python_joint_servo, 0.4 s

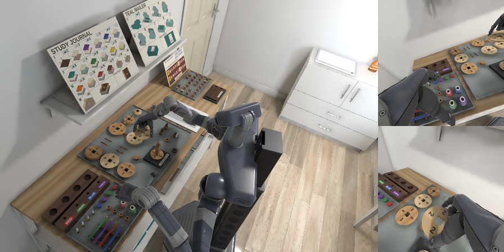R joints 40 64 -47 108 55 -94 52, 511 -127 188, 2 40 -92, 100 -2 1, 61, tips 15 -7 124, 15 94 125, 6 45 63, -10 42 56, -22 42 51. L joints 84 87 -63 111 101 -75 26, 423 259 208, -6 -34 -94, -98 18 0, 96, tips 15 12 123, 21 -106 124, 4 -106 125, -13 -107 122, -28 -104 102. Torso joints 475. Base. Camera 206 867 1321, 4 -71 -70, -97 -21 15
right.servo_j([0.699, 1.121, -0.829, 1.888, 0.964, -1.643, 0.909])
right.gripper.move(0.061)
right.move_thumb(0.015, -0.007, 0.124)
right.move_index(0.015, 0.094, 0.125)
right.move_middle(0.006, 0.045, 0.063)
right.move_ring(-0.010, 0.042, 0.056)
right.move_little(-0.022, 0.042, 0.051)
left.servo_j([1.460, 1.514, -1.105, 1.944, 1.766, -1.306, 0.449])
left.gripper.move(0.096)
left.move_thumb(0.015, 0.012, 0.123)
left.move_index(0.021, -0.106, 0.124)
left.move_middle(0.004, -0.106, 0.125)
left.move_ring(-0.013, -0.107, 0.122)
left.move_little(-0.028, -0.104, 0.102)
torso.move(0.475)
base.move(0.000, 0.000, 0.000)

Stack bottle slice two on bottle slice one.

right.servo_j([0.835, 1.134, -0.862, 2.194, 1.091, -1.745, 1.110])
right.gripper.move(0.046)
right.move_thumb(0.015, 0.008, 0.126)
right.move_index(0.016, 0.081, 0.126)
right.move_ring(-0.010, 0.041, 0.057)
left.servo_j([1.459, 1.513, -1.106, 1.945, 1.764, -1.305, 0.449])
